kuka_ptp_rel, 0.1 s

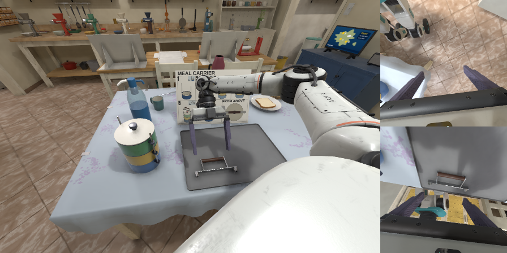R joints 88 58 -103 78 -57 104 47, 358 -327 876, -59 32 -74, -46 -89 -1, 126. L joints 103 75 -84 106 98 -106 32, 400 400 1008, 0 0 -100, 0 100 0, 128. Torso joints 330. Base. Head -37 42. Camera 137 -51 1306, 59 -45 -67, -60 -80 0

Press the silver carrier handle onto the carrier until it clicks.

R: PTP_REL {A1 -0.81, A2 0.03, A3 -0.27, A4 -0.85, A5 0.15, A6 0.01, A7 -0.64}
R: GRIP(127.2)
